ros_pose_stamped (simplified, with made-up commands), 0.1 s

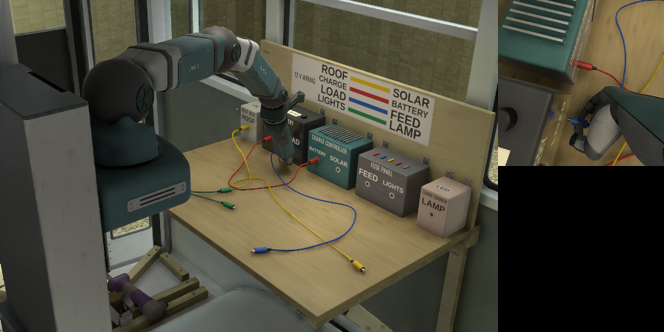R 738 314 42, 48 62 -62, -18 -62 -76, 3, tips 17 33 107, 19 56 109, 7 46 63. Base. Camera -416 -890 806, 58 68 -44, 76 -65 1
pose: {position: {x: 0.7384, y: 0.3139, z: 0.0417}, orientation: {x: -0.880, y: 0.185, z: -0.190, w: 0.394}}
gripper: {position: 0.0027}
thumb: {thumb_x: 0.0171, thumb_y: 0.0330, thumb_z: 0.1071}
index: {index_x: 0.0194, index_y: 0.0559, index_z: 0.1085}
middle: {middle_x: 0.0065, middle_y: 0.0455, middle_z: 0.0628}
base: {forward: 0.0000, left: 0.0000, turn_left: 0.000}

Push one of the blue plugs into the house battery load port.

pose: {position: {x: 0.7441, y: 0.3135, z: 0.0425}, orientation: {x: -0.880, y: 0.189, z: -0.189, w: 0.393}}
gripper: {position: 0.0000}
thumb: {thumb_x: 0.0169, thumb_y: 0.0390, thumb_z: 0.1031}
index: {index_x: 0.0207, index_y: 0.0463, index_z: 0.1038}
middle: {middle_x: 0.0066, middle_y: 0.0455, middle_z: 0.0629}
base: {forward: 0.0002, left: 0.0000, turn_left: -0.001}
